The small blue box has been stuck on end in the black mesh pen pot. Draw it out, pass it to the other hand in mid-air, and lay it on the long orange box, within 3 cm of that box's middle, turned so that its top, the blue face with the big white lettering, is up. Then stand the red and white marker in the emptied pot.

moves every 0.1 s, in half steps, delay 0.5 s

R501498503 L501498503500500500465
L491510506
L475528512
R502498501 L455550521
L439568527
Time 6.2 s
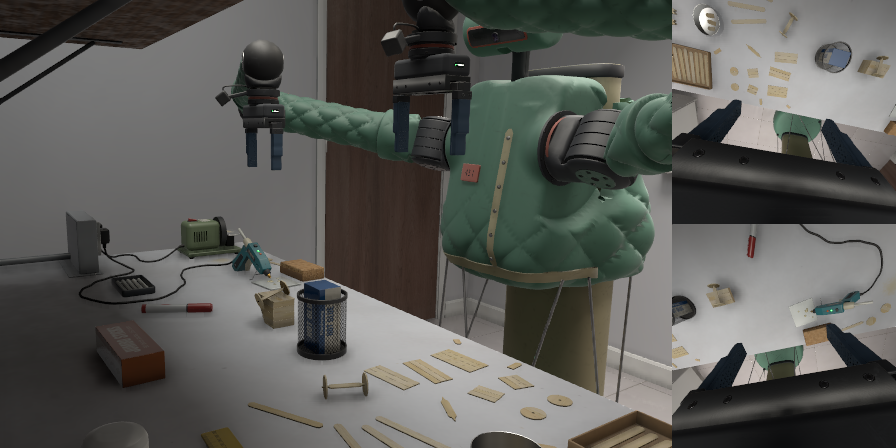C509 R460512555500600500447500585110e443474678 L532500457500600500447500585110e644465403

L431578531e416508497
L430580533e411508501
L430580533e407514503
L431580531e406522505
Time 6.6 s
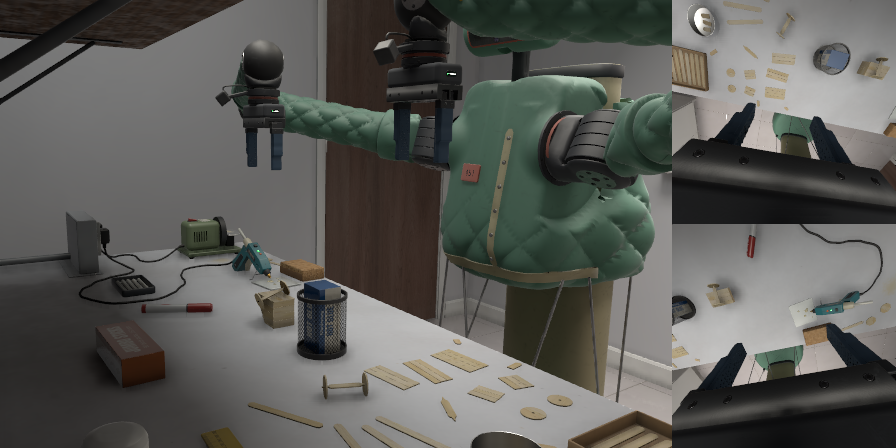C509 R460512555500600500447500585110e443474678 L528504458500600500447500585075e641465402

L431580531e406522507
L430578530
L439568527
L453552520
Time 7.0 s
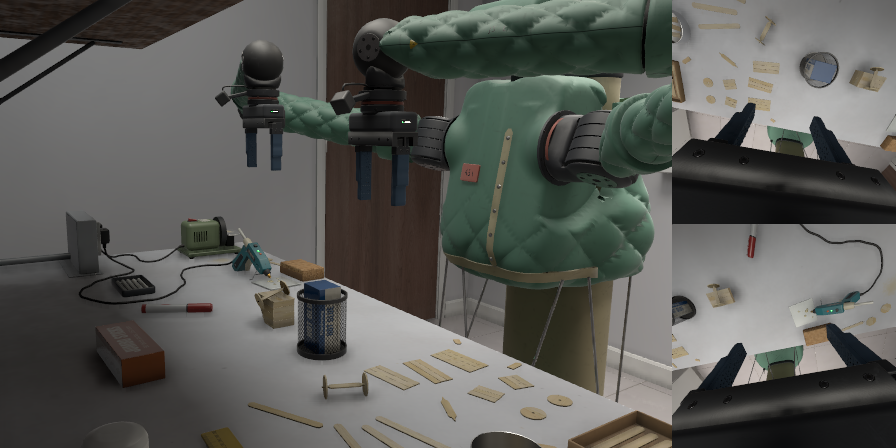C509 R460512554500600500447500585110e443474678 L514521464501600500447500585075e626466402

L472532513
L489512505
hold
hold
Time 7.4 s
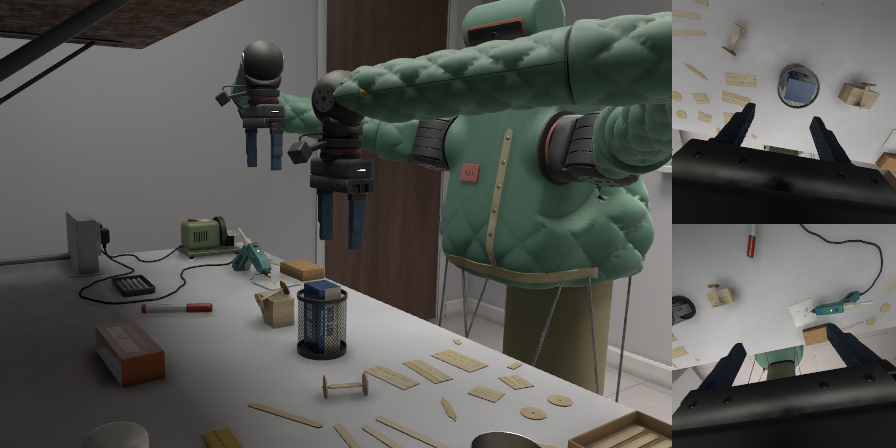C509 R460512555500600500447500585110e443474678 L499538471501600500447500585075e607470403

L502496501
hold
hold
L504494501
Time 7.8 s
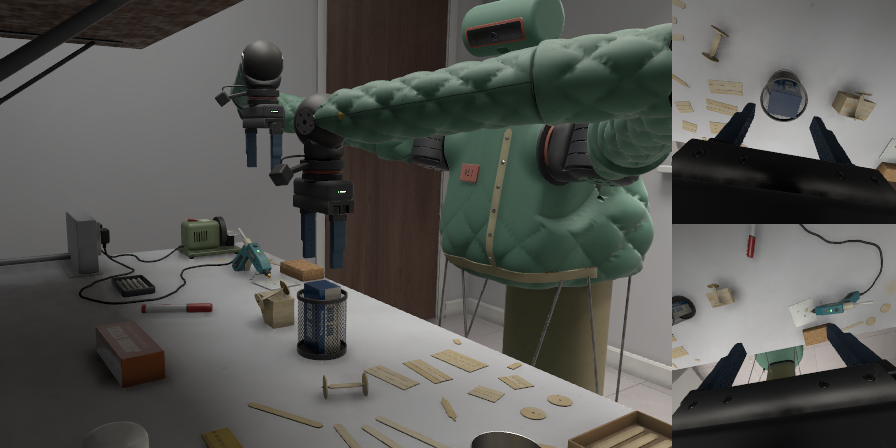C509 R460512555500600500447500585110e443474678 L494544473501600500447500585075e599473405

hold
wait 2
L502514501
L502532501
L503544502e486520500
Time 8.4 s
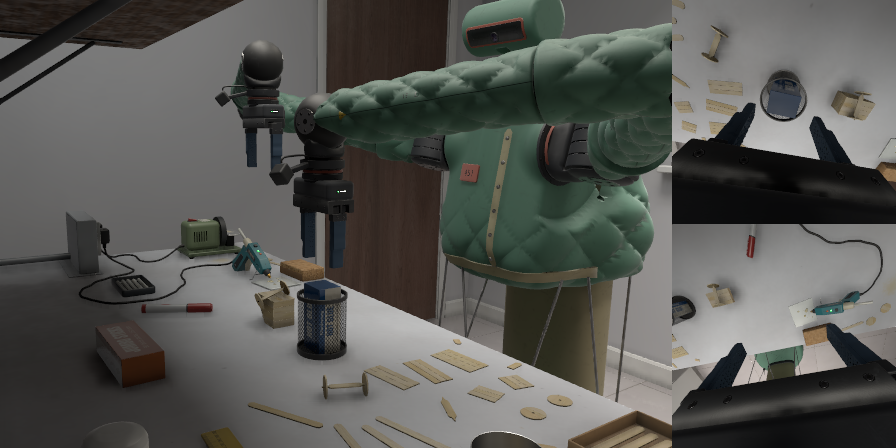C509 R460512555500600500447500585110e443474678 L494544473500600500447500585075e599473405

L503544502
L502536501
L502526501
L503512499
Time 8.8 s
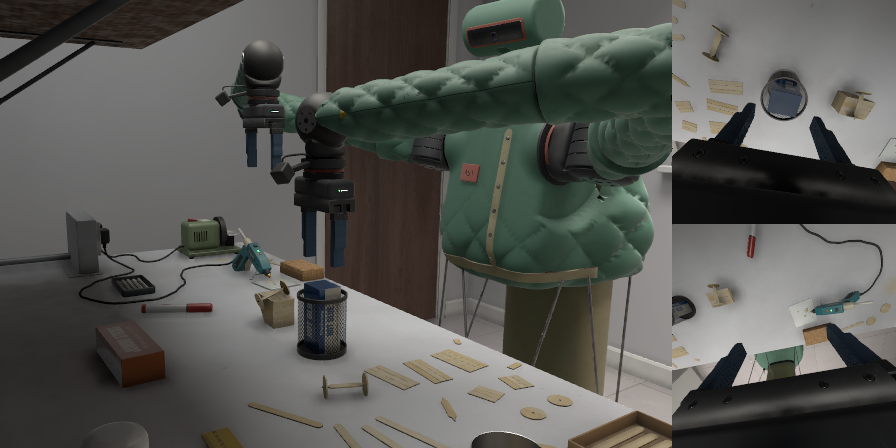C509 R460512555500600500447500585110e443474678 L494544473500600500447500585075e599474405

L503504499
hold
hold
R502498501500500500470 L502498501500500500460
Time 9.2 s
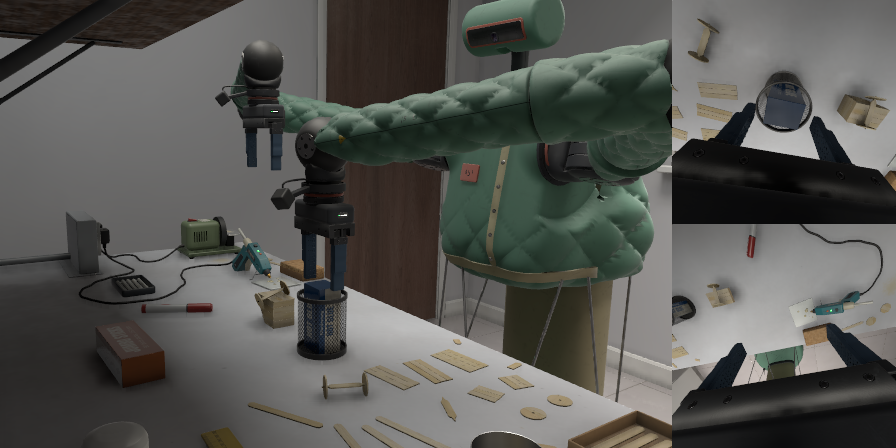C509 R460512555500600500447500585110e443474678 L494554473500600500447500585075e598477404

L502498501500500500460
L502496501500500500460
R503496499 L503496499499500502460
L503496499499500502490
L502496501500500500490
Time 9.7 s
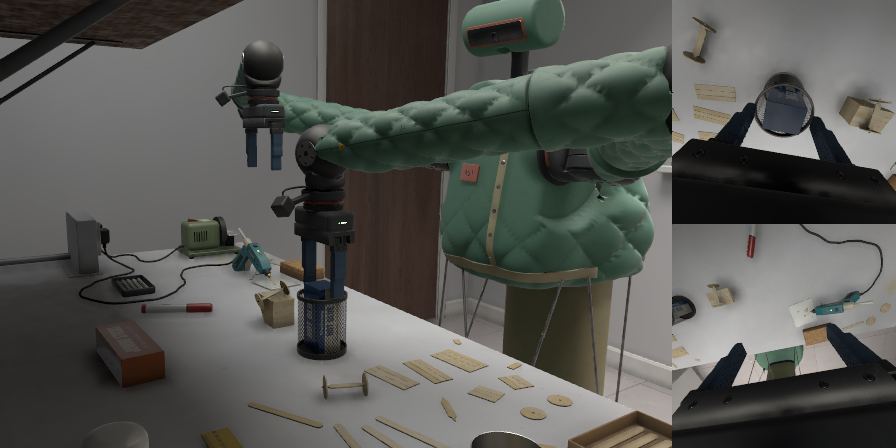C509 R460512555500600500447500585110e443474678 L494556473500600500447500585075e598479404

R503498499 L502494501500500500490
R505498489499506497500 L502476501
R507498476499512494500 L503450499
R509500461499518490500 L503420499e501468506
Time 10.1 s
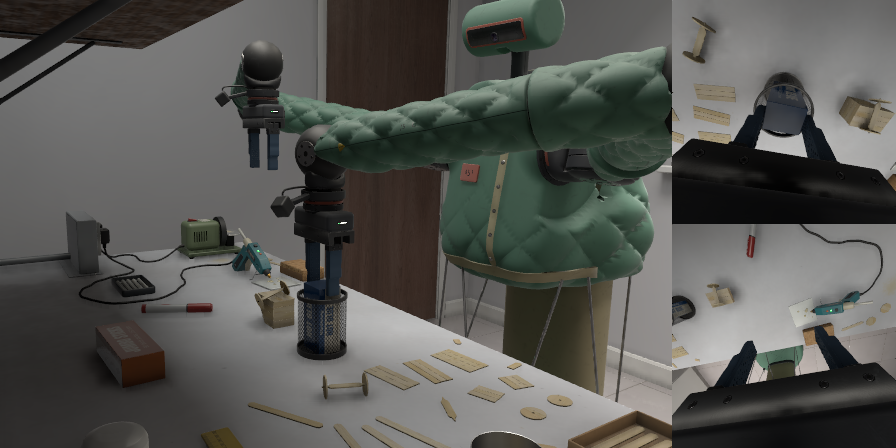C509 R460512555500600500447500585080e443474678 L494556473500600500447500585049e598479404

R512500450499524487500 L502398501e502456508
R513500444500526486500 L502388501e503452509
R513500444500526486500 L500390500501504503500e504464508
R514500442498526484500 L497414498501514513500e516480501
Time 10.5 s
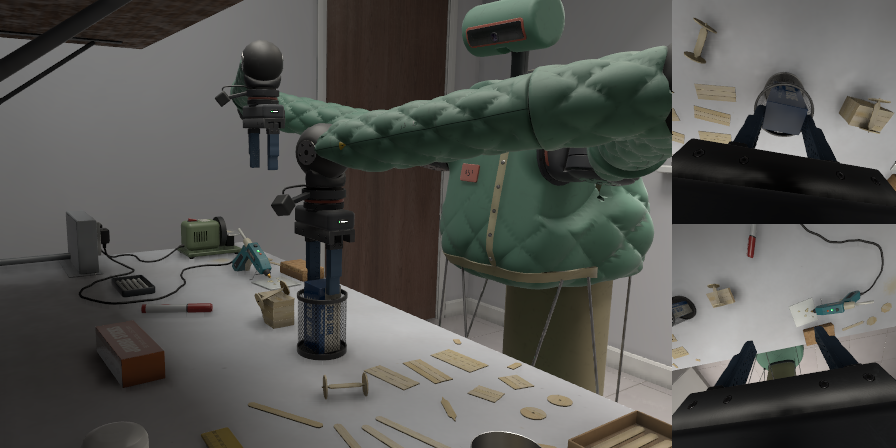C509 R460512554501600500448500585080e442474677 L494555473500600500447500585049e598478404

R513500441497528486500 L495446497501522520500
R513500441499528487500 L495476497501526524500
R513500441500528486500 L492490494501528527500
R513502441498526484500e491508448 L492498494501530527500
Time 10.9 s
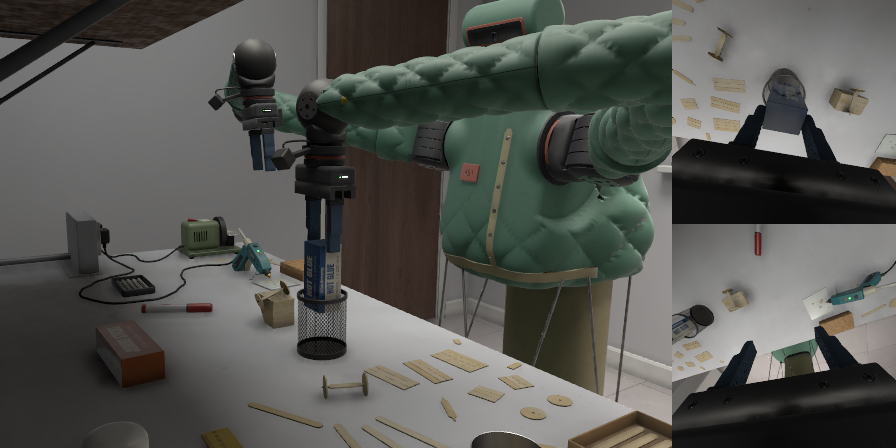C509 R462513544509600499462504592080e440473669 L494536473500600500447500585049e600469405

R513500441498526484500e492508454 L492498497501530527500
R511498443498526484500e493510452 L493494500501530527500
R510500445498528484500e493514452 L494494498501528527500
R511500443497528486500e494514455 L491494499502528526500
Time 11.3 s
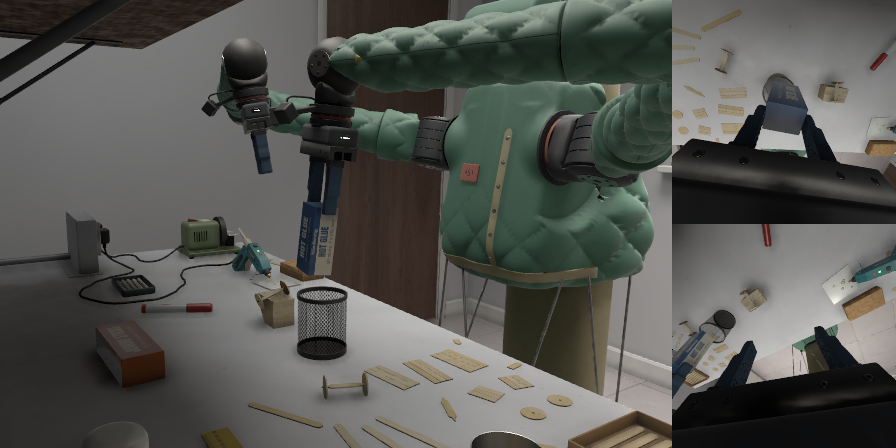C509 R464513532519598496482508598080e438474658 L493523472488599501459494591049e607467404

R511500443497528486500e495514453 L491494499502528526500
R511500443498526484500e495514456 L493496500501530527500
R510500442498528484500e496516452 L494494498500530529500
R510498442499528487500e497516455 L493494500501528527500
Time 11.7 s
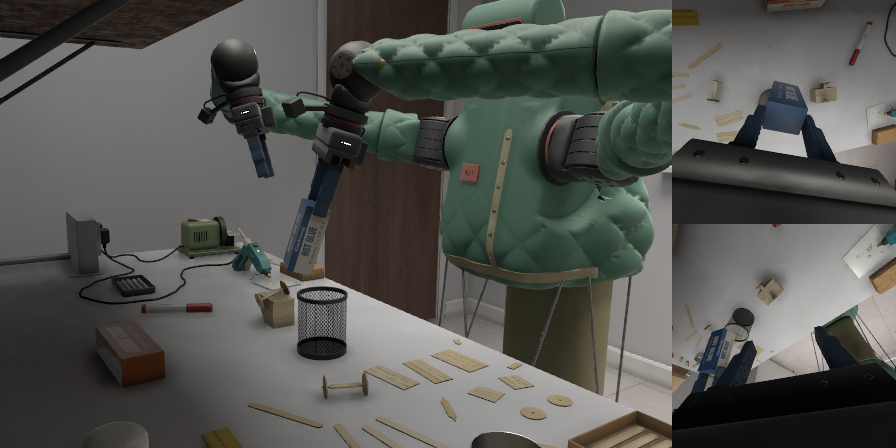C509 R466514519529595491502509600080e436474649 L491523471469595507482487597049e615473402

R509498443497526486500e498516453 L494494501502528526500
R509498443498526484500 L494494501501530527500
R509500443498528484500 L494492501501530527500
R511502443498528484500 L494494501501528527500
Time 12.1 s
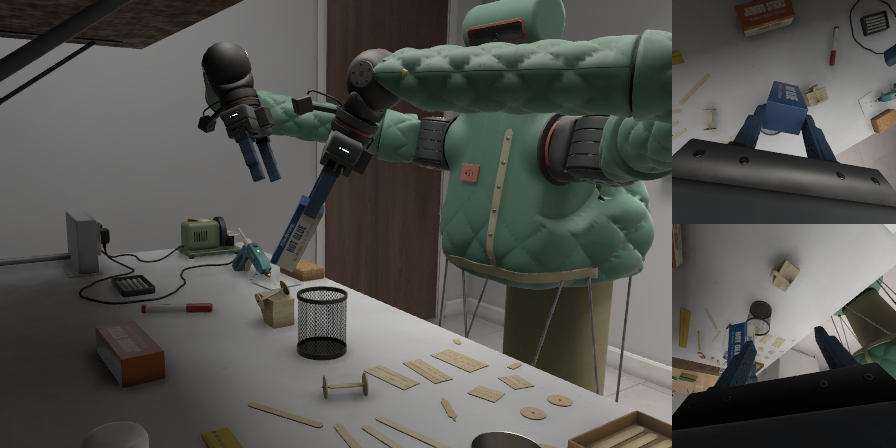C509 R469515506537592483523508597080e435476641 L489523471454587516506485599049e624479400

R513506441497528486500 L494492501501528527500
R520524444498522489500 L496492502501528527500
R530542451498516492500e502524451 L496492502502528526500e511530498
R533552462 L496494502502524523500
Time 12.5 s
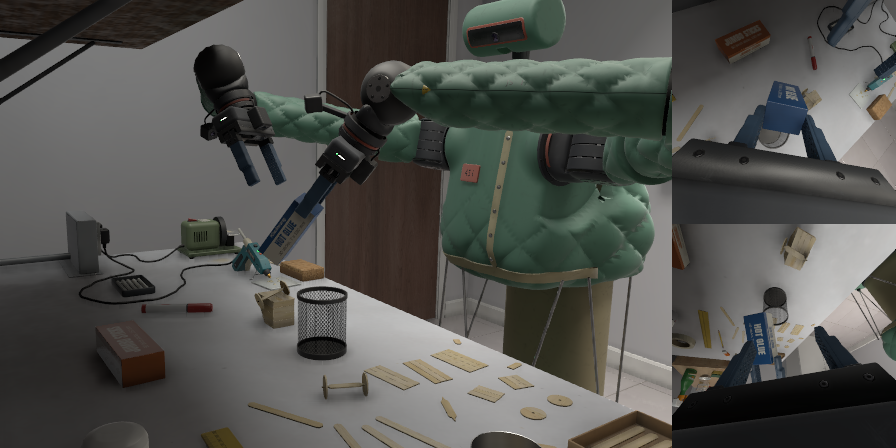C509 R470515494542587475542505590080e435477633 L488522470443577528529487595049e632486398

R528546476 L497494501501518517500
R522536488 L501496503499510509500
R517526492
R511514498
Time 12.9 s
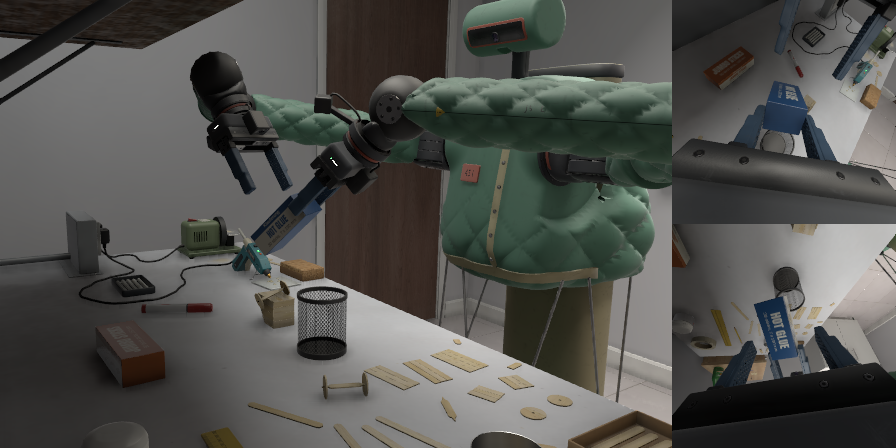C509 R473517481545583467558501581080e435480625 L486522470437566541550494587049e637492398

R504504501
hold
hold
hold
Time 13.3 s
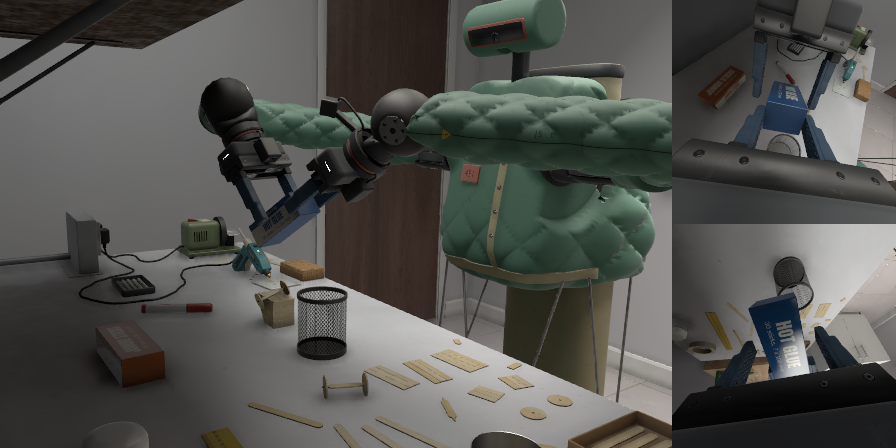C509 R479528475545582465561500579080e435484620 L486521469435558550561500579049e639496398

hold
R502494504 L499496504
R501494506 L498496506
R501494506
hold
L502496504
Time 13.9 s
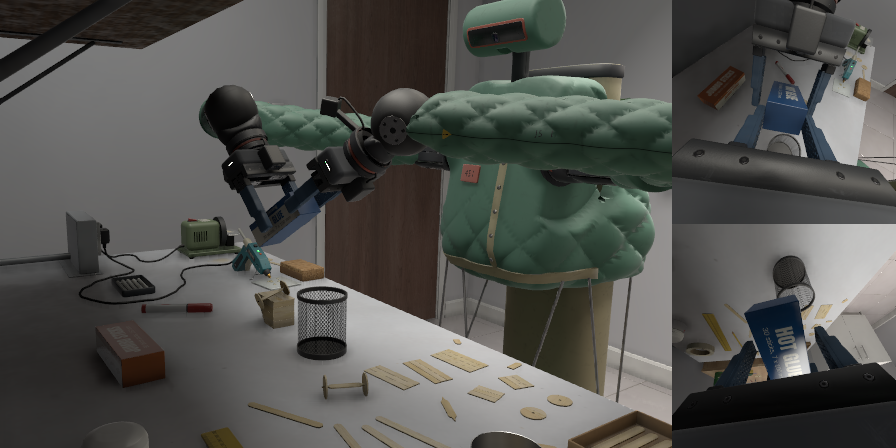C509 R480530474545582465561500579080e435485619 L486521469435558550561500579049e639496398

hold
R501498503500500500460
R501498503500500500460
R501496503500500500460
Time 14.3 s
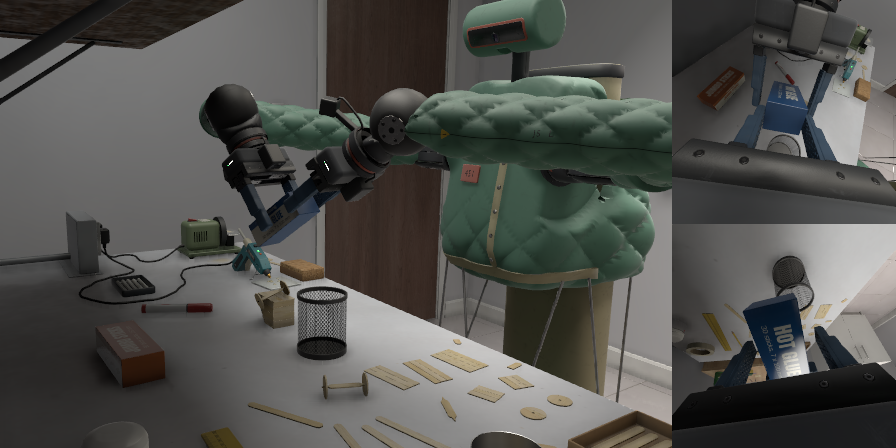C509 R480529474545582465561500579080e435485619 L485521470435558550561500579049e639496398

R501496503500500500460
R501496503500500500490
R501496503500500500490
R501496503500500500490
hold
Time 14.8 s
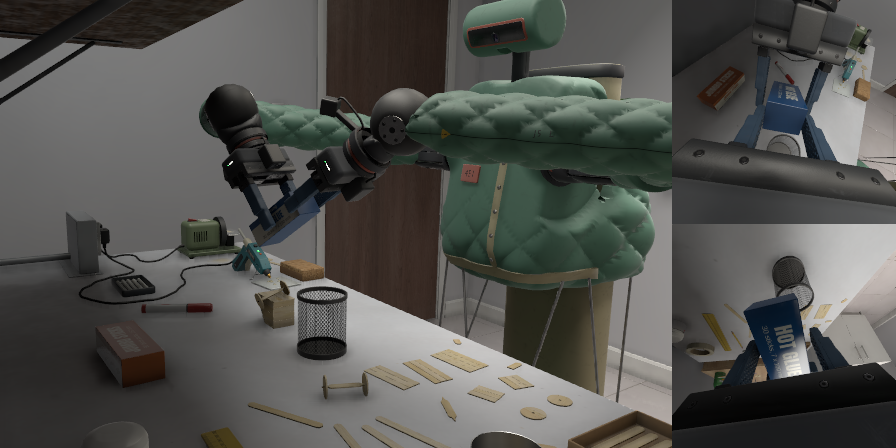C509 R480530474545582465561500579057e435485619 L486521470435558550561500579049e639496398

hold
hold
hold
L501498503500500500522
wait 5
L508490498
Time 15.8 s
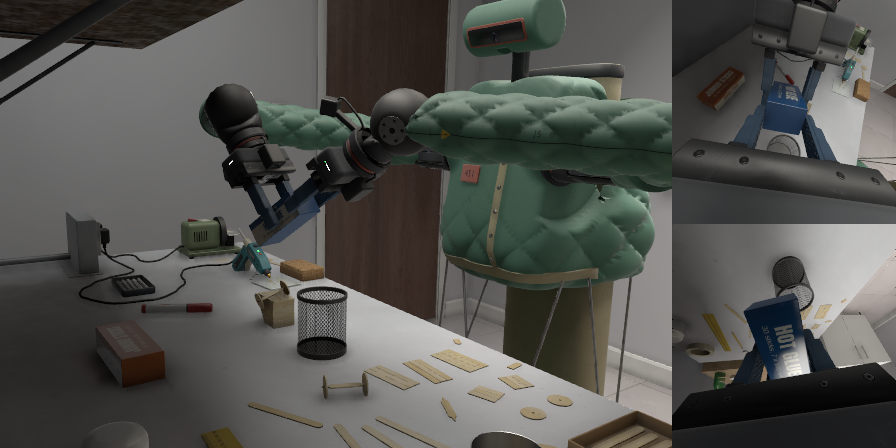C509 R480530474545582465561500579049e435484619 L486521470435557550561500579049e639496398

L523476487
R493500500501502503500 L541464467
R471508493504504505500 L555462443
R443518484511508509500 L562464424e574504508
R416528475516510513500 L562470414e572502511
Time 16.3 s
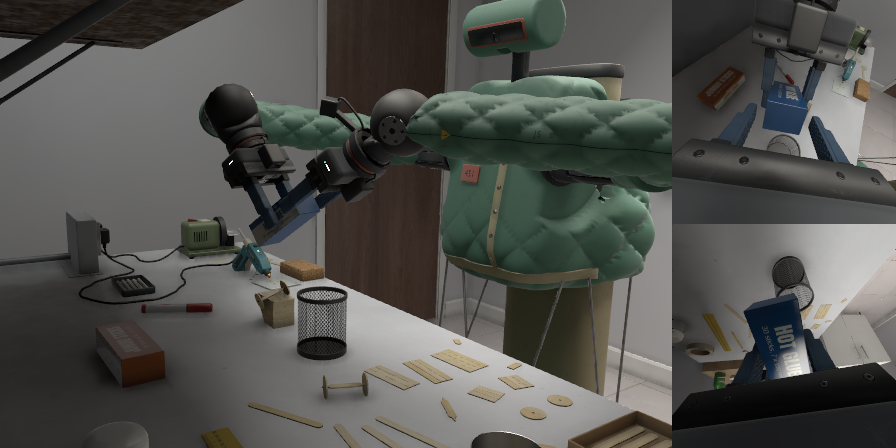C509 R480529474545582465561500579049e435484619 L486521470435557550561500579071e639496398

R399530471518512517500 L560472410e566502513
R393536470518514519500 L559476407e561506514
R390532470518516519500 L559472407e558502514
R395532471518514519500 L560474413
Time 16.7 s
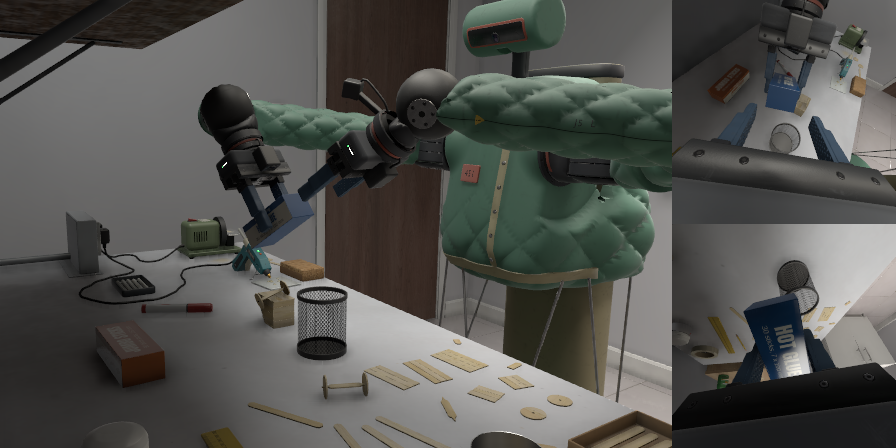C509 R476531473543584466563499578049e435484618 L495515460435557550561500579071e649497399

R395532471520514520500 L556476419
R392534471519514522500e526500410 L545480432
R400546474519516522500e529506409 L530486455
R414564481522516522500e532518408 L515492481
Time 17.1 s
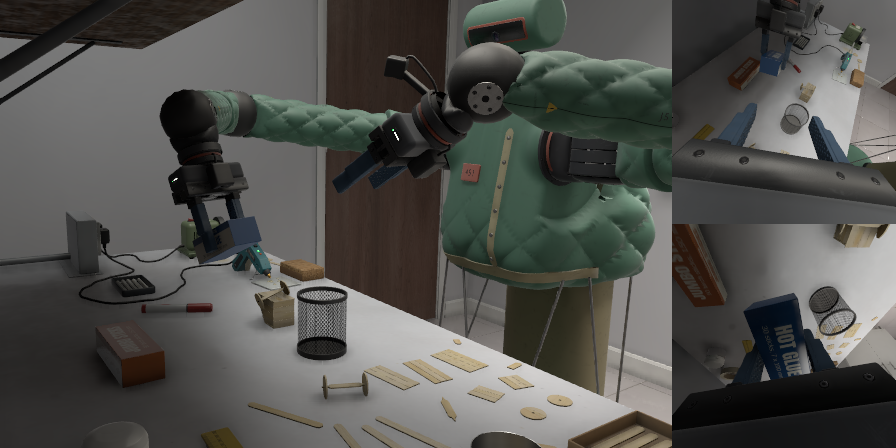C509 R455539466530592474570497572049e437481609 L507510441435557550561500579071e666497402

R436574489522516522500e531524413
R466568497518514519500
R486550503512510515500 L499494504
R498524503
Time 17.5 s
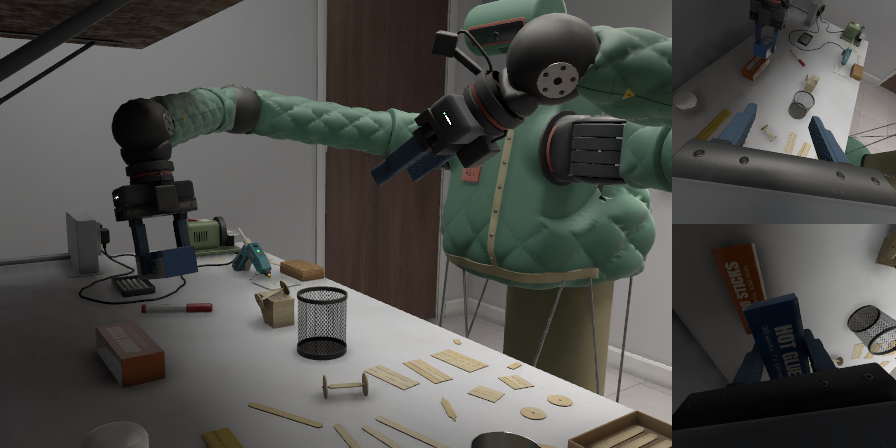C509 R433547460516598486577497564049e441479595 L518506424435557550561500579071e677497405

hold
hold
L501498503
hold
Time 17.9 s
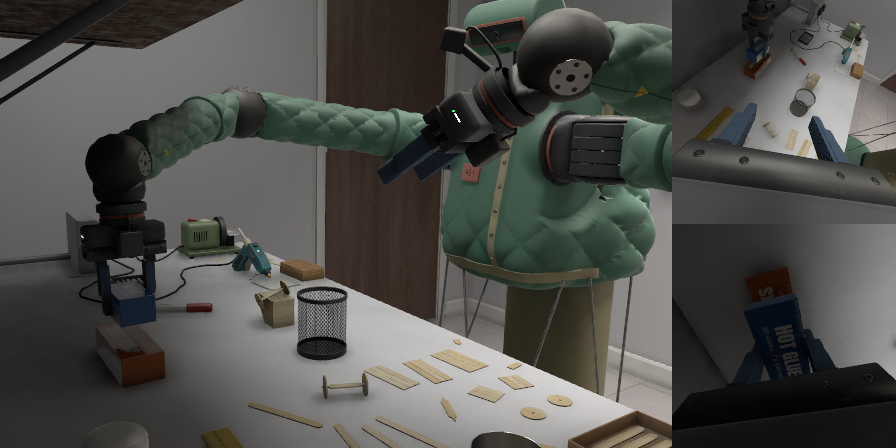C509 R422562457502600499583499555049e446481582 L519506423435558550561500579071e679497405

hold
hold
L501496503
hold
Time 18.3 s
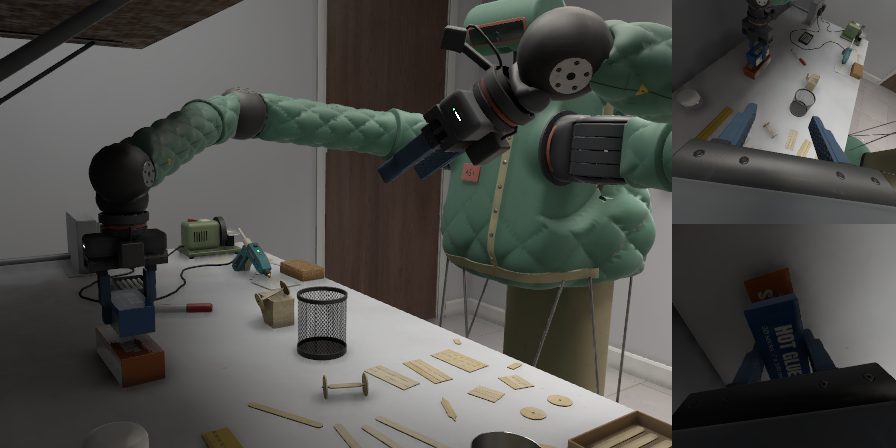C509 R422563457500600500584500554049e446482580 L519505423435558550561500579071e678497405

hold
R501508506500502500500
R500520507500504500500
R500524507500504500500
R499514504
R501504503
hold
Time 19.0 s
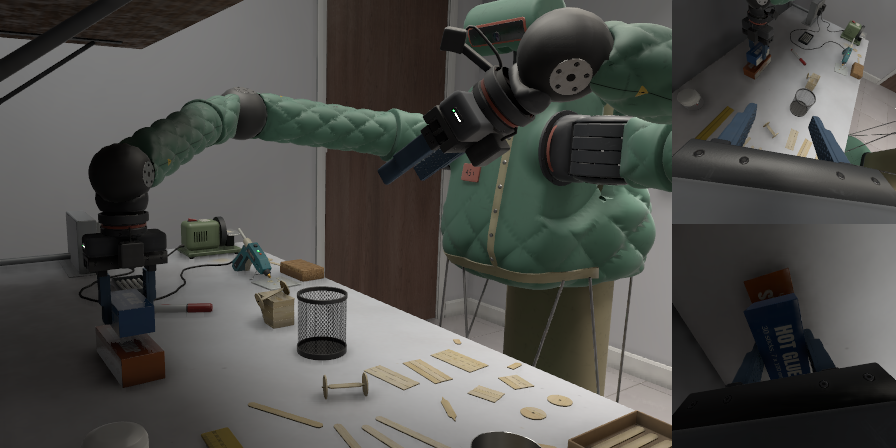C509 R422564457500600500584500554049e446482580 L519506423435558550561500579071e678497405

hold
hold
R501498503500500500518
hold
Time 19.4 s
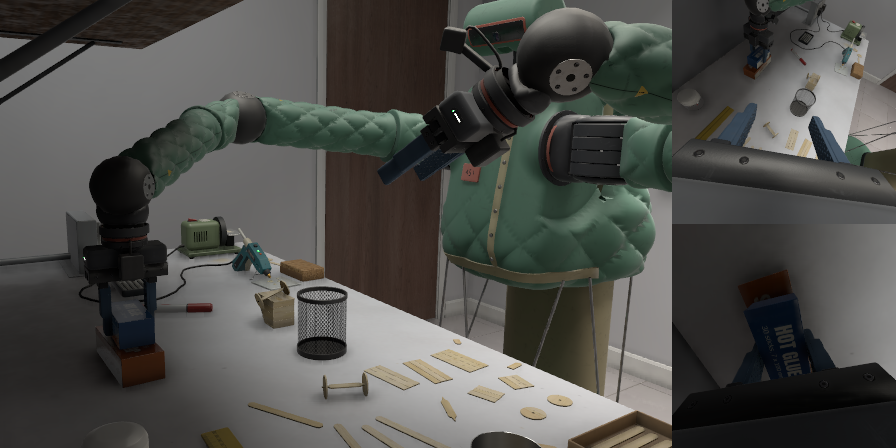C509 R421568458500600500585500553049e446484580 L519506423435558550561500579071e678497405

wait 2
R501492503
R501470503
R502442504
R504416515500496500500
